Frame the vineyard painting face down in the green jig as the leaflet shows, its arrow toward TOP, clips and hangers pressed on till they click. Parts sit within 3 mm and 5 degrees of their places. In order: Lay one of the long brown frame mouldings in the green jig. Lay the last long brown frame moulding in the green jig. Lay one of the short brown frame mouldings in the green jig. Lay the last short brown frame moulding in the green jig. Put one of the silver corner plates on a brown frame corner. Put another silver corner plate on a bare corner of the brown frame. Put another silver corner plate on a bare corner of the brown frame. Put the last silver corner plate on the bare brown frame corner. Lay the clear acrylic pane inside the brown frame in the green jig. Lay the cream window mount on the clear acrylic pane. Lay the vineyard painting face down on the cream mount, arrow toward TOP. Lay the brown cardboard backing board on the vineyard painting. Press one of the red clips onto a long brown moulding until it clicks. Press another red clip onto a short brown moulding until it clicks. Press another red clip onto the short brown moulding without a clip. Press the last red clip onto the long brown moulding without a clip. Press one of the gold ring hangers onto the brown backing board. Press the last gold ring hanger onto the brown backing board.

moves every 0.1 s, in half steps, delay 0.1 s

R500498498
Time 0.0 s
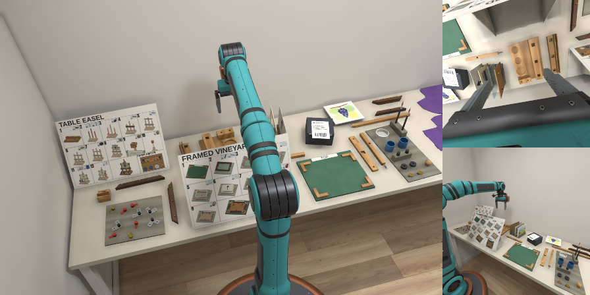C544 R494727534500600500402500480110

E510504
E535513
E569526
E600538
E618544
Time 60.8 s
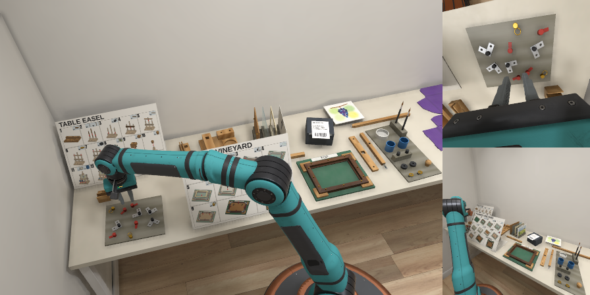C544 R385782467501600501404501472026

R457564448
R480542475
hold
R499506496
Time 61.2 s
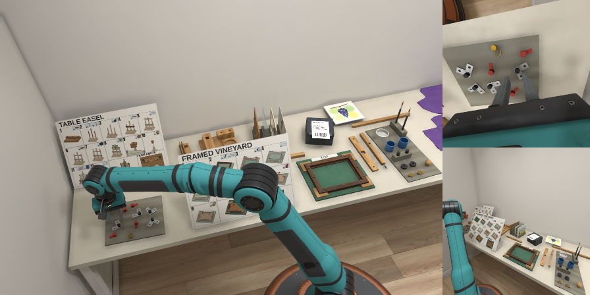C544 R376793456501600501404501472026

hold
hold
hold
hold
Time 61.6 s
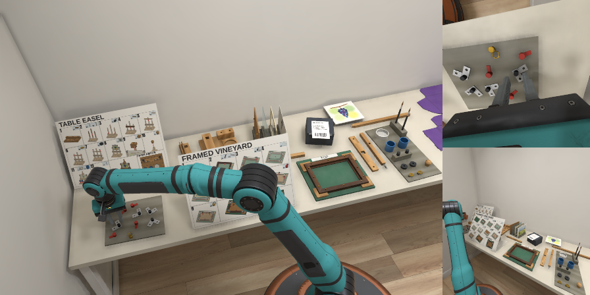C544 R376794456500600500404500472026

hold
R502496499
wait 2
R502510499
R502524499
R502536499
R502538499
R501528498
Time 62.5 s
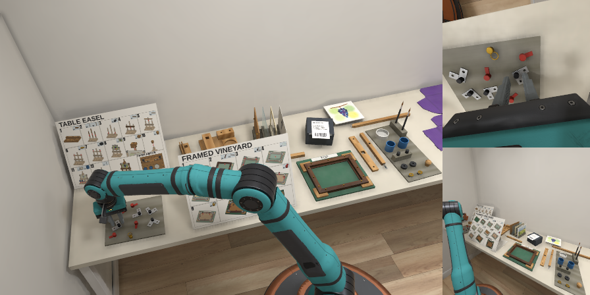C544 R376798456500600500404501472026

hold
hold
hold
R502498499499500502474
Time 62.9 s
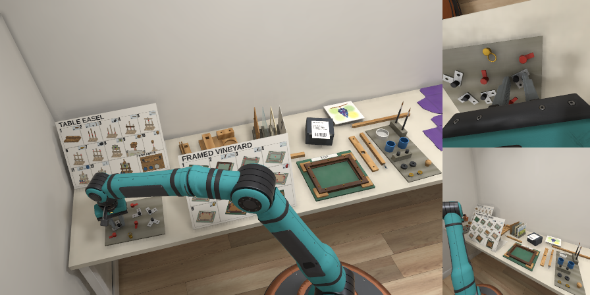C544 R376801456500600500404500472026

hold
hold
R502496499
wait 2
R502472499
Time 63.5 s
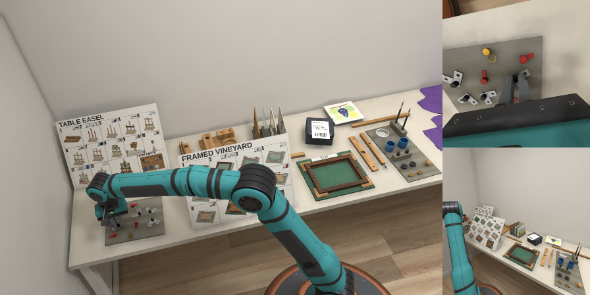C544 R376801456500600500404500472011

R506448502500498500500
R525416522500494500500
R548398548500490500500
R574396579500486500500
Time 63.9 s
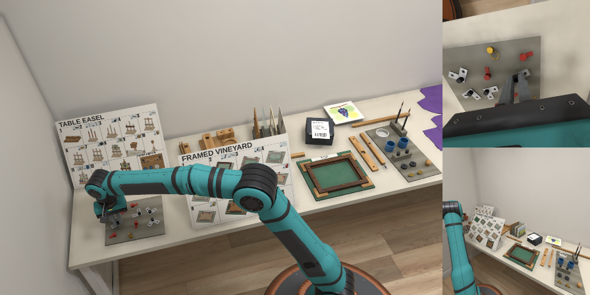C544 R377796456500600500404500471011

R594404600500484500500
R603414612501480498500
R609418615501480498500
R614420614503478499500
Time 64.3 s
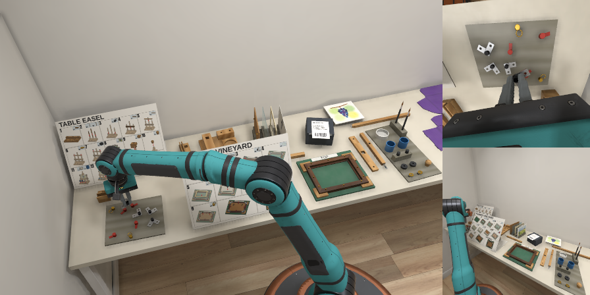C544 R389781470500600500407499463011

R619426613503478499500
R626430608502478501500
R634434604500478500500
R640440599500478500500
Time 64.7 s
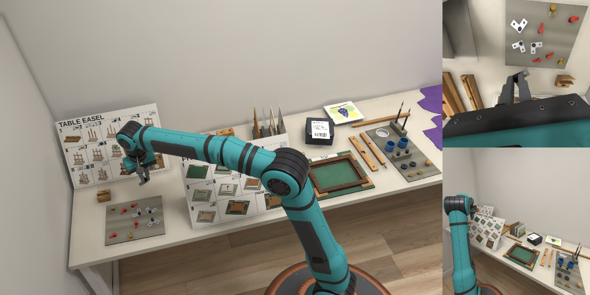C544 R407769488500600500412500452011

R644444594501478498500
R651452587501478498500
R657458578501478498500
R661464570501476498500
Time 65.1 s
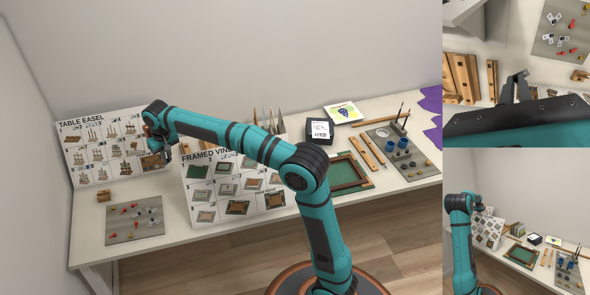C544 R429761503500600500419499442011

R664470565501476498500
R668476559501478498500
R672482552501478498500
R676488546501478499500
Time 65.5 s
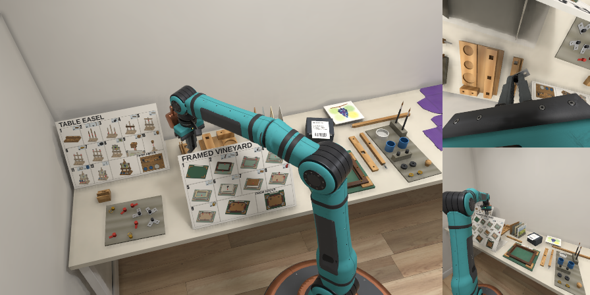C544 R454756515500600500427500432011

R677492539501478499500
R676496536501478499500
R677498535501478499500
R677498536502480499500
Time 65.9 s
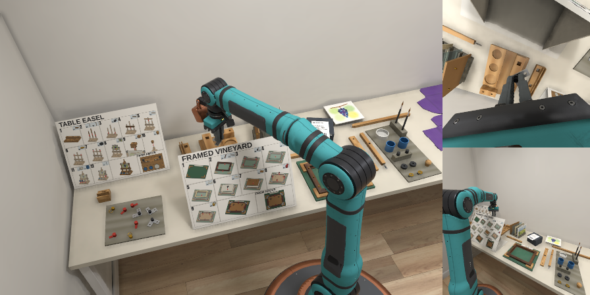C544 R481755522500600500435500424011

R678498534502480499500
R678498534502480499500
R678502533502478499500
R679508529502478499500
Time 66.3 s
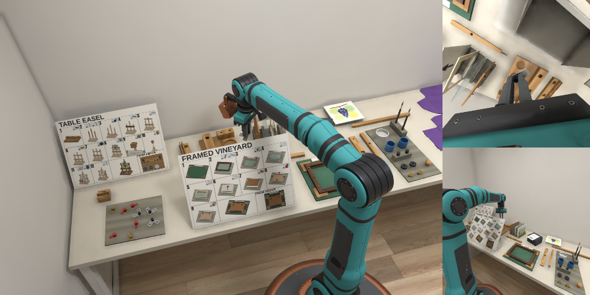C544 R509755527499600500444500417011

R678512527501476497500
R678518523499476498500
R677524520499476498500
R677532514501476497500
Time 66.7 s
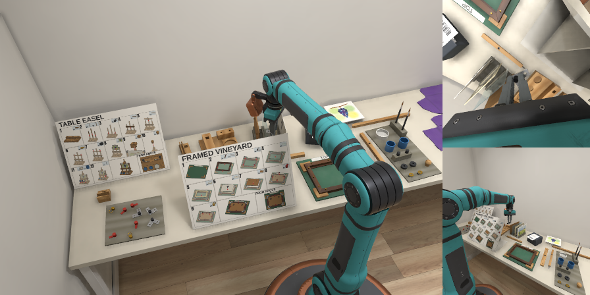C544 R536756532499600500455500411011

R677538511501476497500
R675544508501476497500
R673550504501476497500
R671556500501474497500
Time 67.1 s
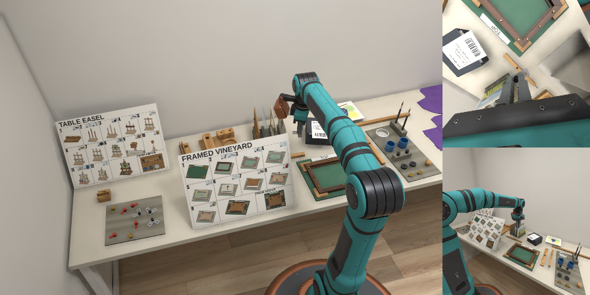C544 R564762534499600500467500406011

R668560496501474497500
R666568492499474498500
R664572489500474498500
R659578487500474498500
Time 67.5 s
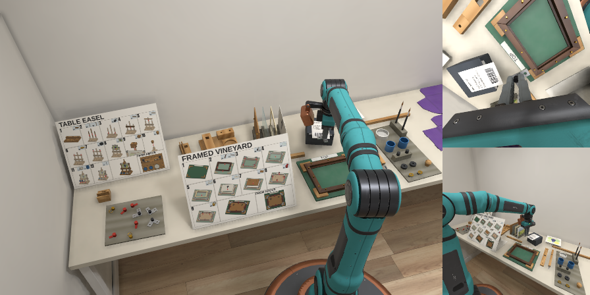C544 R590771534499600500481500402011

R646582487500476498500
R607580489500482498500
R568570492
R532548494500494496500
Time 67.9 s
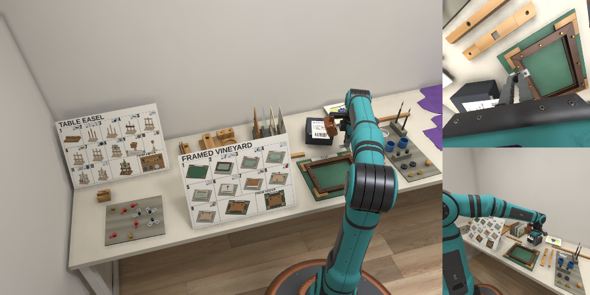C544 R613784532499600500494500400011

hold
hold
R500502498502500500500
R498500498
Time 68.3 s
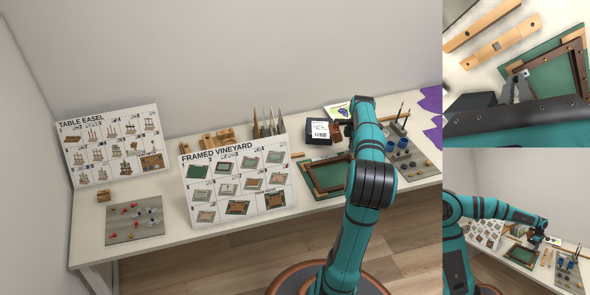C544 R617790532500600500496500400011

hold
R498500498
R498512498500502500500
R498524498500504500500
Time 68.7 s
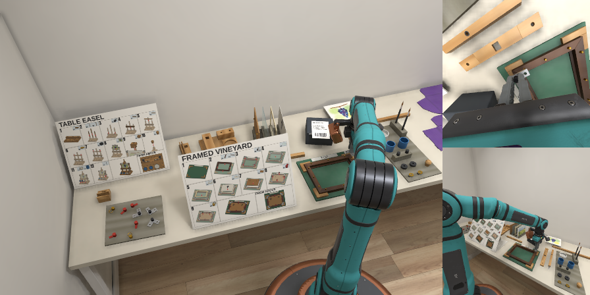C544 R617790532500600500496500400011

R500530498
R500528498500504500500
R500522498
R498518498
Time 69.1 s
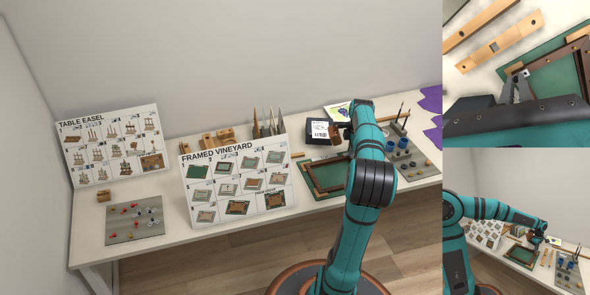C544 R617794532500600500494500400011

R498512498
hold
hold
R500500498500500500517
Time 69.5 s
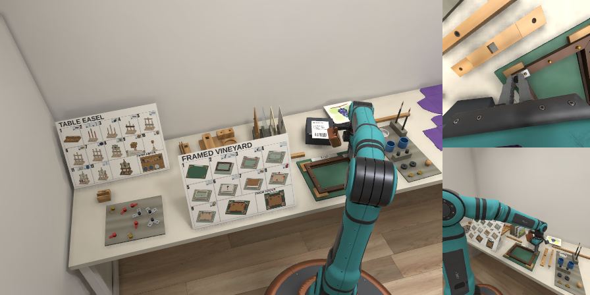C544 R617797532500600500494500400011

hold
hold
hold
R498494498
R498476498
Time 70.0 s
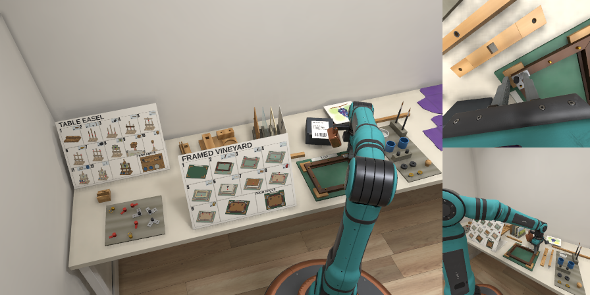C544 R617797532500600500494500400028

R494450498
R470422498500500500503
R438402496500502500500
R398400497500504500500
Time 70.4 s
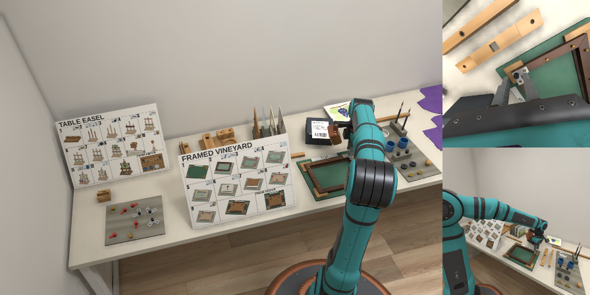C544 R616791532500600500494500400028

R368408497500506500495
R349416497500506500500
R343422495500508500500
R341422494500508502500
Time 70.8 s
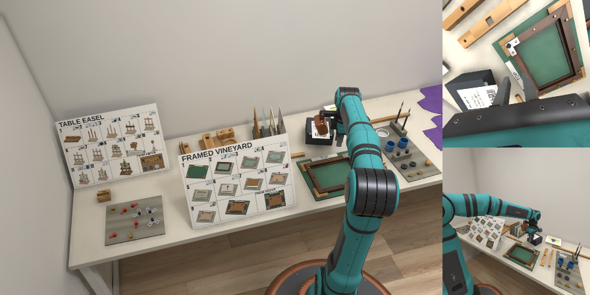C544 R598777532500600500491500400026

R341422494500508502500
R341424496500506502500
R338426496500506502500
R338430493500508502500
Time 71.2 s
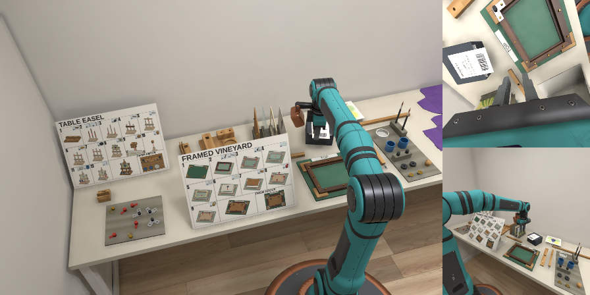C544 R577766531501600500487500401026

R335434490500508502500
R334438488500508502500
R332444487500508502500
R331448482500508502500
